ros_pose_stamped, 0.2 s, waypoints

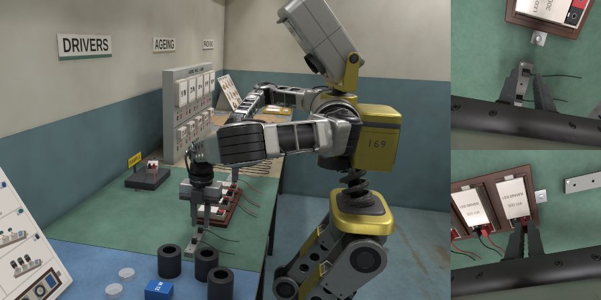R 355 -116 68, 0 0 -100, 2 -100 0, 8. L 393 211 47, 0 0 -100, -100 0 0, 25. Base. Camera 148 1097 545, 19 -94 -29, -98 -21 4
right_pose: {position: {x: 0.3549, y: -0.1164, z: 0.0675}, orientation: {x: 1.000, y: 0.010, z: 0.000, w: 0.002}}
right_gripper: {position: 0.0078}
left_pose: {position: {x: 0.3928, y: 0.2106, z: 0.0475}, orientation: {x: -0.707, y: 0.707, z: 0.000, w: 0.000}}
left_gripper: {position: 0.0248}
base: {forward: 0.0000, left: 0.0000, turn_left: 0.000}

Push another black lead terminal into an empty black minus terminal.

right_pose: {position: {x: 0.3551, y: -0.1165, z: 0.0622}, orientation: {x: 1.000, y: 0.010, z: 0.001, w: 0.001}}
right_gripper: {position: 0.0000}
left_pose: {position: {x: 0.3926, y: 0.2106, z: 0.0399}, orientation: {x: -0.707, y: 0.707, z: -0.001, w: 0.000}}
base: {forward: 0.0001, left: 0.0000, turn_left: 0.000}
